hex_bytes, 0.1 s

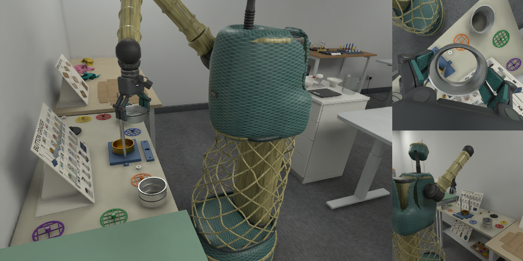R -224 410 942, 1 100 -1, -59 0 -81, 102. Base. Camera 698, 2 45 89, 100 -4 0

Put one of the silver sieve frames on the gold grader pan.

7027917848008008002C5800800800
